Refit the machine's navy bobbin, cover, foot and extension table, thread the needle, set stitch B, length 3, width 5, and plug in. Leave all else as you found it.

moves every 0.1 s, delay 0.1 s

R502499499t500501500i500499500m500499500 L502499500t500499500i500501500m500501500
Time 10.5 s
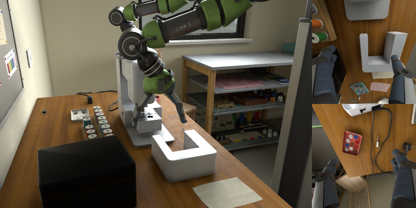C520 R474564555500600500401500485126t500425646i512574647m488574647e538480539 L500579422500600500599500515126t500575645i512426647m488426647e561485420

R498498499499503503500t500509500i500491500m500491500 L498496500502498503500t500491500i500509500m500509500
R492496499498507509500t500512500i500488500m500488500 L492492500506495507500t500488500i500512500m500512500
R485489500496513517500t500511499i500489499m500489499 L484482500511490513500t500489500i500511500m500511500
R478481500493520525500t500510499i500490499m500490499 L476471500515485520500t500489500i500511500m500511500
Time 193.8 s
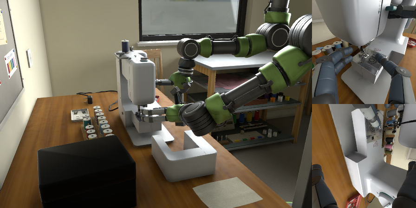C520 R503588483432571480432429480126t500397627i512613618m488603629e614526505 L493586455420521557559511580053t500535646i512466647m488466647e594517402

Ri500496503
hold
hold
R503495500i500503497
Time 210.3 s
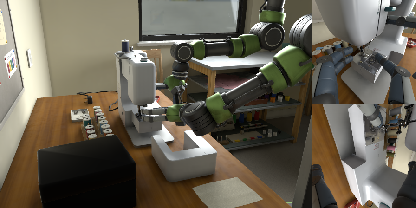C520 R498591482435573480430432479126t500397627i512613617m488602629e607526504 L494586455420521557559511580048t500533646i512468647m488468647e594517402

R516487504502501495500i500501495 L510499484499508504500t500494499i500504499m500505499
R526489506503500491500i500499499 L512499482499509504500t500482494i500514496m500514496
R536496505505500486500i500494506 L513499482498510504500t500495498i500504499m500504499
R540503500506500481500i500493508 L512499483498509504500t500487495i500511497m500511497
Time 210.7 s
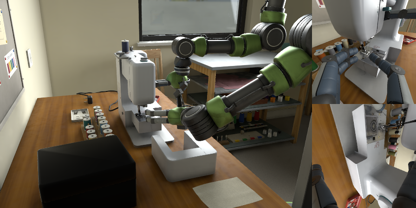C520 R503588483439577482426436478126t500397627i512611620m488602629e609526504 L496586450424518563565514574018t500517643i512481645m488482645e593517399

R540513490508500474500i500494505 L508499488t500507503i500496502m500496502
R534519481509500470500i500497502 Li500496502
R520518473509500470500i500498501 L502499497
R506513471508500474500
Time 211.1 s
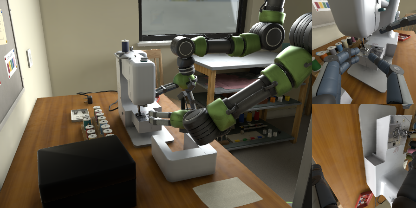C520 R515593480462592489412460474126t500397627i512603628m488602629e606526503 L499586447428517567570517570023t500520645i512480646m488481646e592516397

R496507475506500481500
R492504481504500487500
R490503487
R490503492
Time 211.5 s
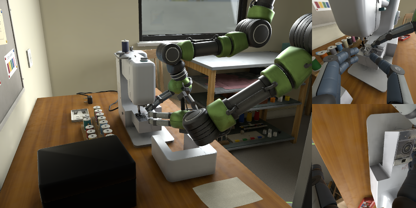C520 R515596473481598495406481472126t500397627i512602628m488602629e591522498 L499586447428517567570517570025t500522645i512479646m488479646e592516397

R492502496
hold
hold
hold
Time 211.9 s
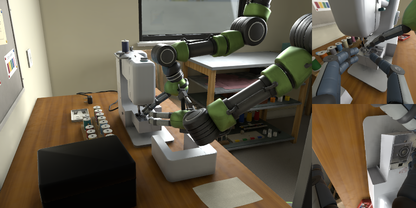C520 R512597471483598495406483472126t500397627i512602628m488602629e586520496 L499586447428517567570517570025t500522645i512479646m488479646e592516397

hold
R501499500
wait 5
L502498501
hold
hold
hold
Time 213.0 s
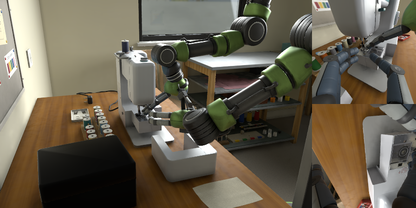C520 R512597471483598495406482472126t500397627i512602628m488602629e586520496 L499586447428517567570517570025t500522645i512479646m488479646e593517397

hold
R501500499500500501500
R501500499500500503500
R501501499
hold
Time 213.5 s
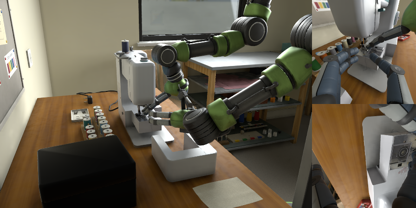C520 R512597471482598495406481472126t500397627i512602628m488602629e586521496 L499586447428517567570517570025t500522645i512479646m488479646e593517397

R501501500
R501501500499499501500
hold
hold
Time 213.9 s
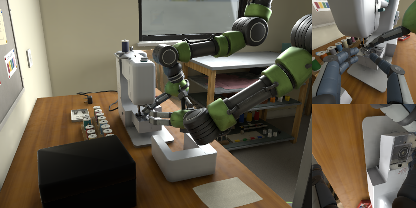C520 R512597471480598495406480472126t500397627i512602628m488602629e587521496 L499586447428517567570517570025t500522645i512479646m488479646e593517397

R501499500500500500500
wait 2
R500500500
R500501500
R500502500
